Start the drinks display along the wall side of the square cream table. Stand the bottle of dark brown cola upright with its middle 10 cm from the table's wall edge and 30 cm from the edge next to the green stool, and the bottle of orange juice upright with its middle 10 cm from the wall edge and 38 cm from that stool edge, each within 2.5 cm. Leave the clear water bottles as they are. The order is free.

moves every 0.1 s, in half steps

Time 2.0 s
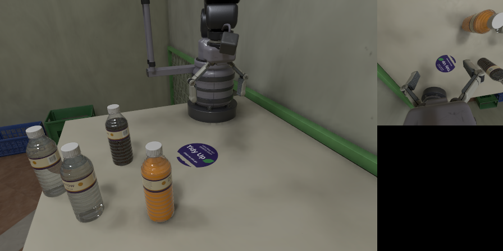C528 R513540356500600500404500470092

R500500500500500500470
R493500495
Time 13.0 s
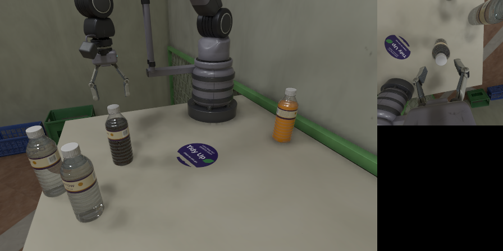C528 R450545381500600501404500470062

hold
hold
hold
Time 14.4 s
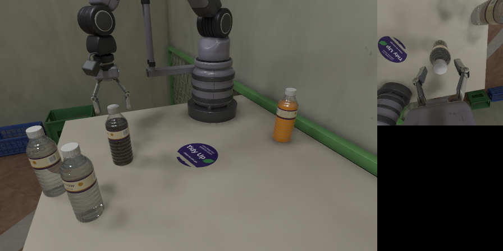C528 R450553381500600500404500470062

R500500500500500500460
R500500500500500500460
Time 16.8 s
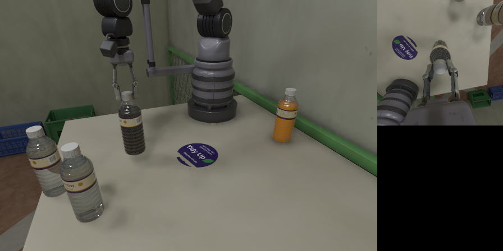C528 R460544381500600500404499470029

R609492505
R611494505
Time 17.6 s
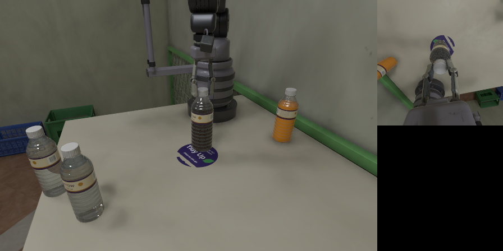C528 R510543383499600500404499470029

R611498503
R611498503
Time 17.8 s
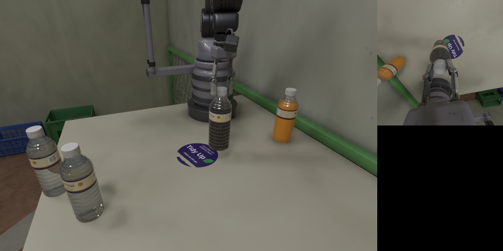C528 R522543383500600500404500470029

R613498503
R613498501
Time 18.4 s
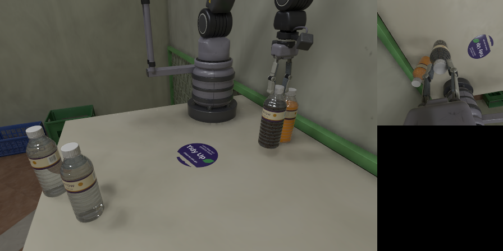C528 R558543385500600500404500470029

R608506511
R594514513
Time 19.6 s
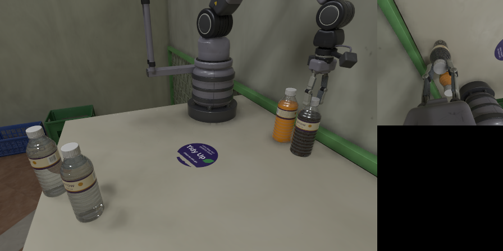C528 R581553388500600500404500470029

R500502500
hold
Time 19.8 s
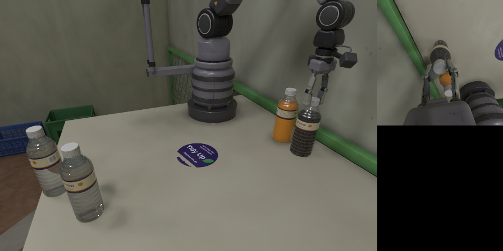C528 R581553388500600500404500471033

hold
hold
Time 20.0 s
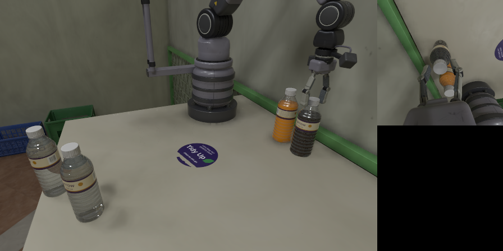C528 R581553388500600500404500470050

hold
hold
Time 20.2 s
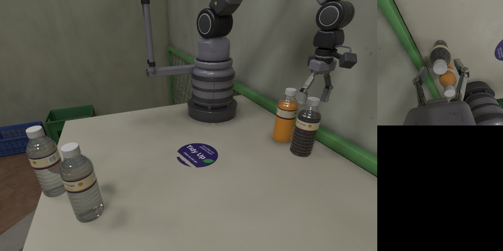C528 R581553388500600500404500470062

hold
R500498500
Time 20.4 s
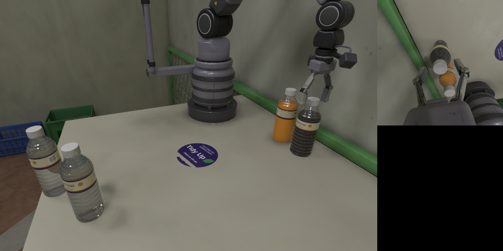C528 R581553388500600500404500470062

R500484500
R500464502
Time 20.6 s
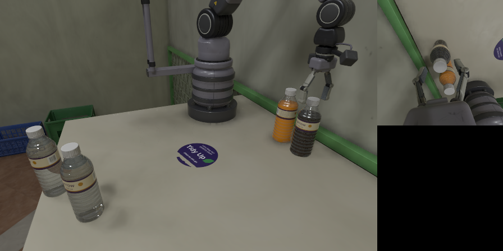C528 R581551388500600500404500470062

R499438506
R495418513
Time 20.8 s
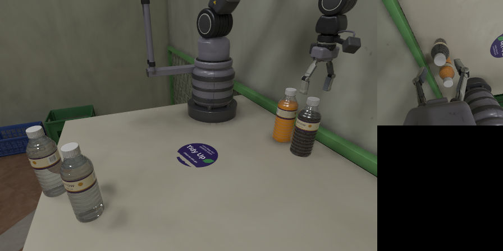C528 R580544389500600500404500470062

R491420525
R488438535
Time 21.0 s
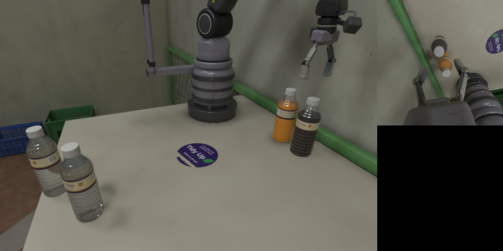C528 R579535392500600500404500471062

R487460533
R492478523
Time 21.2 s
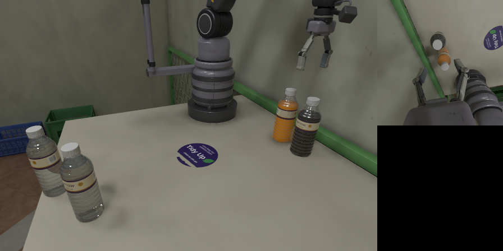C528 R578531395500600500404500470062

R495492513
R498498504
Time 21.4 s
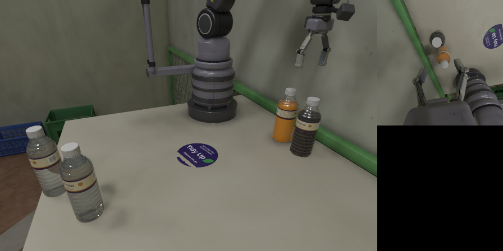C528 R578531396500600500404500470062

hold
hold
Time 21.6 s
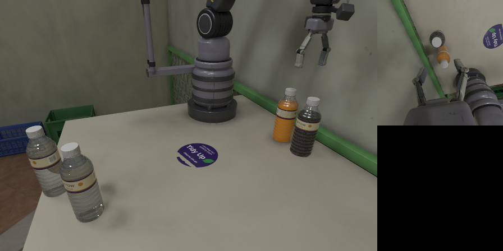C528 R578531396500600500404500471062

hold
hold
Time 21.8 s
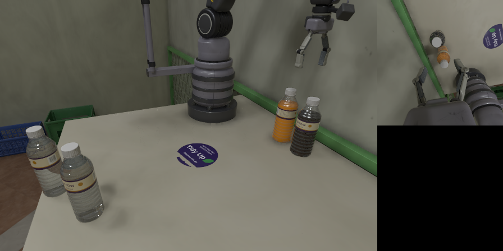C528 R578531396500600500404500471062

hold
hold
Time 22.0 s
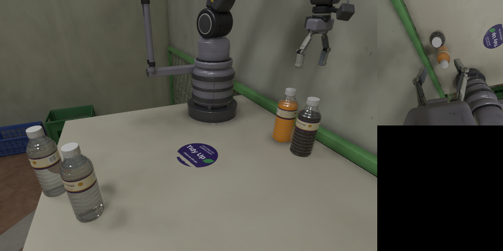C528 R578531396500600500404500471062

hold
hold
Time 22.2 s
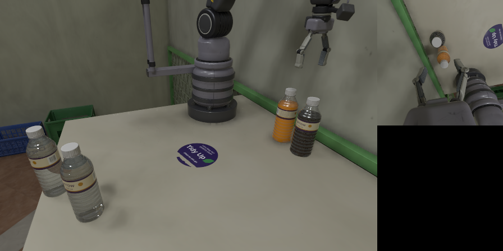C528 R578531396500600500404500471062

done
